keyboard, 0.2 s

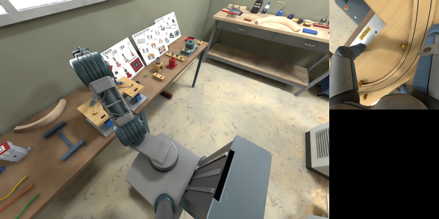R -392 580 530, 6 100 -4, -81 7 58, 128, tips 0 -75 158, 127 0 135, 0 72 159, -126 0 136. Base. Head -55 55. Camera 1545, 0 82 57, 100 0 0

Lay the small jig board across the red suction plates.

> f13 w1 x15
